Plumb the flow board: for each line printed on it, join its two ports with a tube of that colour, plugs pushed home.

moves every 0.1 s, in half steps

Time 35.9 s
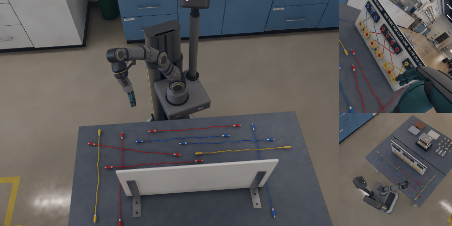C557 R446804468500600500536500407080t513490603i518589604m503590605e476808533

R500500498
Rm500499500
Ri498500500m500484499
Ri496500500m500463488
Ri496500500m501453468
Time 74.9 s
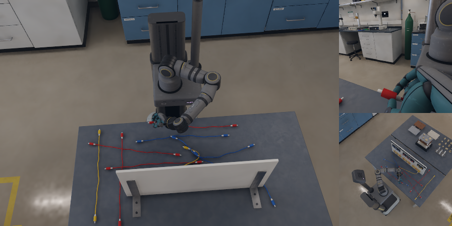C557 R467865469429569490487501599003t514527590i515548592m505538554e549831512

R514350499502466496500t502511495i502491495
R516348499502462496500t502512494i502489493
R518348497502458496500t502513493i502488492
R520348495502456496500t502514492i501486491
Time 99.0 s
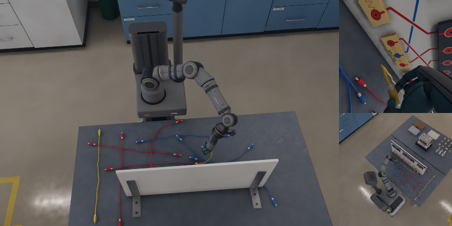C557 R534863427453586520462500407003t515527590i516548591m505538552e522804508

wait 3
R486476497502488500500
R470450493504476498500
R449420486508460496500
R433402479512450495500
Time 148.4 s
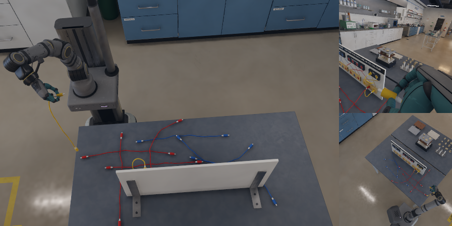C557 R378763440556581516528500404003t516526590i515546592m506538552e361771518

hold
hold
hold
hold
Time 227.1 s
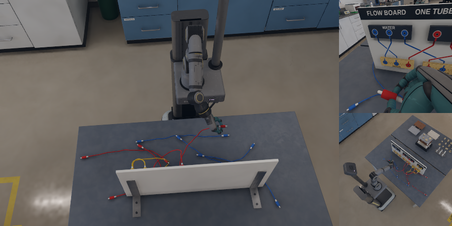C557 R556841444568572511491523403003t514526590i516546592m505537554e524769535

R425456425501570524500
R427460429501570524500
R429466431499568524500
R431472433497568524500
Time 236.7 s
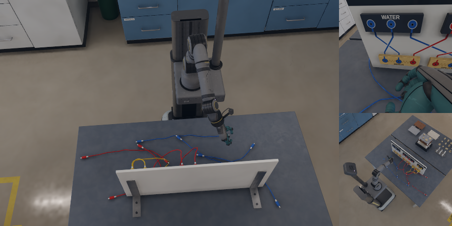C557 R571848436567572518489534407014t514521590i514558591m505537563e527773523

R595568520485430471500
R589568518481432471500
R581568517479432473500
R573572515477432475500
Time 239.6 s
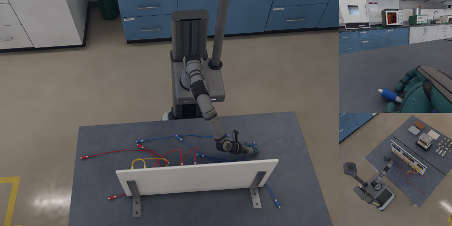C557 R604893444545568557579500438014t514521590i514558591m505537562e530814484

Rt501504500
Rt501503500i501495500
Rt500502500i500495500
Rt500502500i500495500
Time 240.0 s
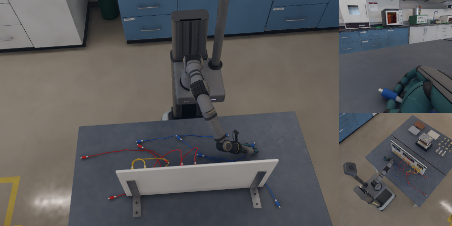C557 R604893444545568557579500438007t515525591i515552591m505537562e530814484

Rt499497500i500495500
Rt500497500i501495500
Rt500503499i500497499
Rt501511496i501493495m500500498
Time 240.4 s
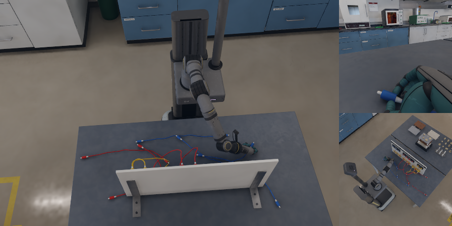C557 R604893444545568557579500438006t514523591i516547592m505537562e530814484

Rt502517493i503488492m500500497
Rt502517492i503487492
R498496500m500500497
R498484500i503487492
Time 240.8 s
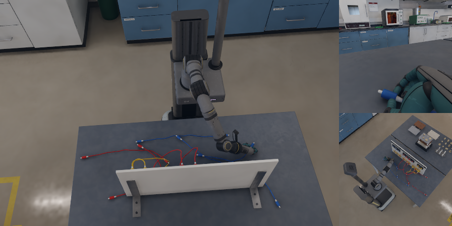C557 R604893444545568557579500438003t515526590i516547591m505537560e530814484

R498468500t502516492m500500497
R500444500i503486491
R500430500
R498440500m500500498
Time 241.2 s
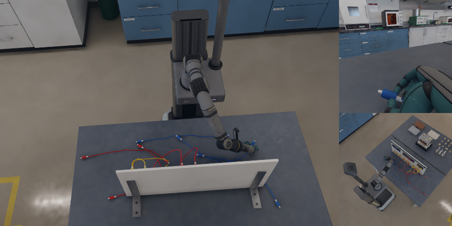C557 R604886444545568557578500438003t514527590i516547591m506537557e529809485

hold
R498484500
Rm500500498
hold
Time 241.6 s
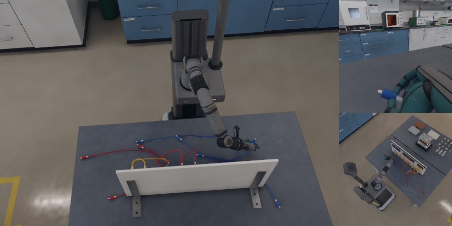C557 R604882444545568557579500438003t514527590i516547591m506537555e529806486

hold
R526494501m500501498
R556486502
R590474502
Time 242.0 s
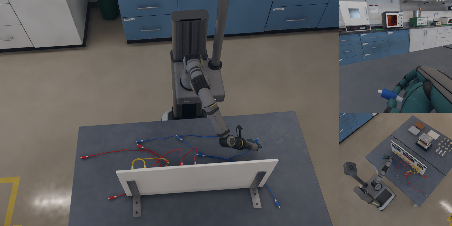C557 R608881444545568557579500438003t514527590i516547591m506538553e531807486

R610460499
R616436495
R610414491500504500500
R593392486500516502500
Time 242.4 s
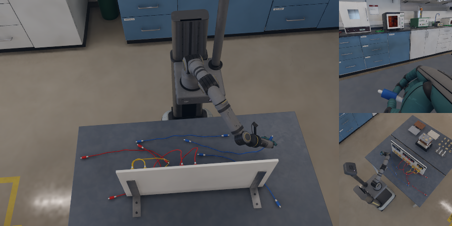C557 R626871443545568557578501438003t514527590i516547591m506538552e540808488

R575376485498530502500
R560364487498542502500
R546358490496550502500
R534354495496554504500
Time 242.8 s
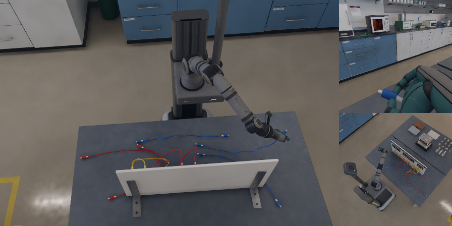C557 R636850440555570546563502422003t514527590i516547591m506538552e545798495

R526352499496554504500
R516350505498556504500
R510348510498556504500
R503346516498556504500
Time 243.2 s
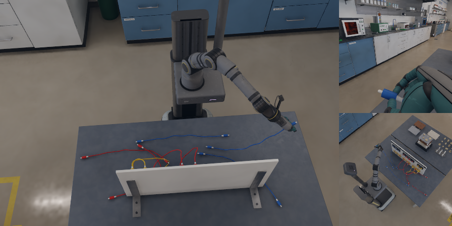C557 R640828440563573527537502407003t514527590i516547591m506538552e548785509

R495346522498558504500
R487348529498558504500
R481348533498560504500
R474352537498562504500
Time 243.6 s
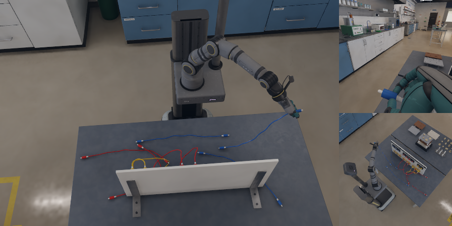C557 R639804444566575506507502400003t514527590i516547591m506538552e551778524

R468354541498562504500
R464358546498564504500
R462366546498562504500
R464382542498556504500
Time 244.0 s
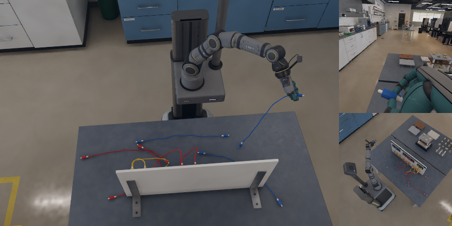C557 R633782451563576483474500403003t514527590i516547591m506538552e553777532

R465406535500548504500
R465454520502540504500
R458502500502538504500
R443546478502538504500e493490530
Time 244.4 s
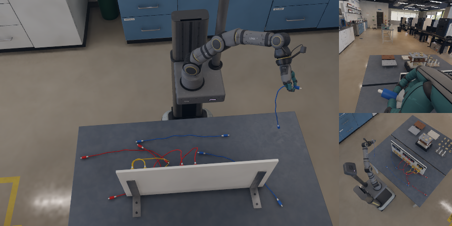C557 R628775453556577470452500412003t514527590i516547591m506538552e557780532

R430574465502542504500e484482537
R418590455502544504500e481482535
R412600452502544504500e483486525
R410604448500544504500e487492515
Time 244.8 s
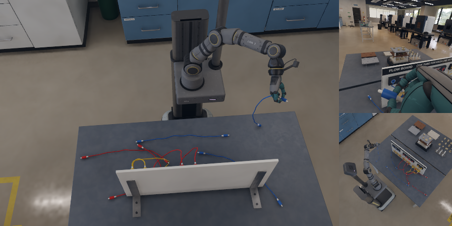C557 R615789446546578458433500426003t514527590i516547591m506538552e555777537

R408604446500542504500e492496508
R408604446502540502500e500500502
R408604446502538502500
R406604446502538502500
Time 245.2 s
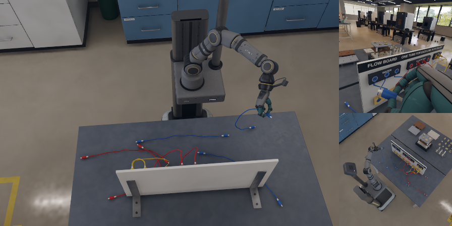C557 R601805437535579450419499442003t514527590i516547591m506538552e554776538

R406602446502536502500
R406602444502536502500
R406600444502534502500
R404600444502534502500
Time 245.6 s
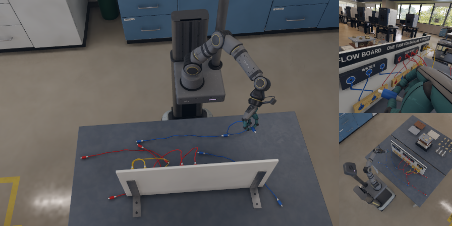C557 R586822428524580445409499459003t514527590i516547591m506538552e558779535

R404598446502534500500
R402598446502536500500
R402596444502536500500
R400596444502534500500
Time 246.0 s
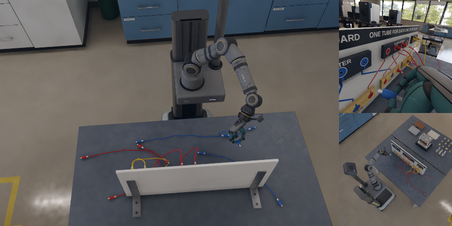C557 R570837419513580442403499477003t514527590i516547591m506538552e563784529

R400596444502534500500
R398594446502532500500
R396592446502530500500
R394592446500522500500
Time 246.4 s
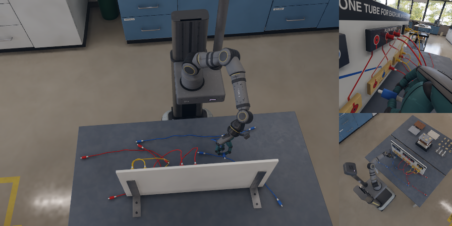C557 R554852411503581441400499494003t514527590i516547591m506538552e567793518

R396584448
R422562463
hold
hold
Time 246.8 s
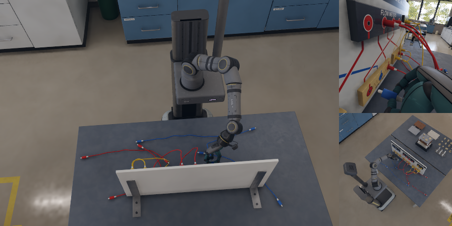C557 R543862405501581441400499498003t514527590i516547591m506538552e566799509

hold
hold
R498500500
hold
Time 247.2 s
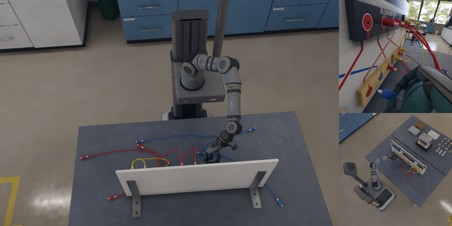C557 R543862405501581441400499498003t514527590i516547591m506538552e566799509

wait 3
R498500500
hold
hold
R463524486
R429550469
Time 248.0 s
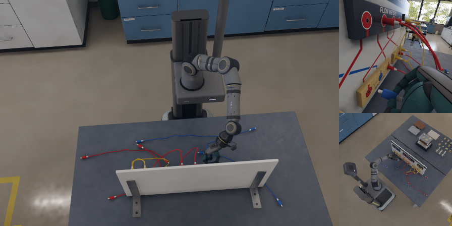C557 R540864404501581441400499498003t514527590i516547591m506538552e566799509

R400566458
R394568456
R406556464500500498500
R423544473
